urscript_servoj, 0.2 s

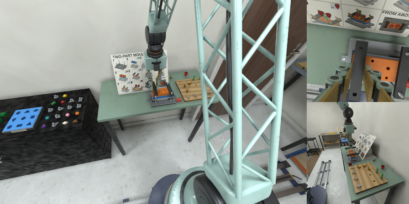R joints -5 31 118 1 31 5, 680 62 140, 0 0 -100, 0 -100 0, 25. Torso joints 161. Camera 56 195 726, 63 -13 -76, -20 -98 0
servoj([-0.0923, 0.5451, 2.0637, 0.0093, 0.5342, 0.0821])
rq_move(219)
set_torso([0.161])

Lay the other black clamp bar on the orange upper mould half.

servoj([-0.0922, 0.5478, 2.0647, 0.0097, 0.5307, 0.0819])
rq_move(236)
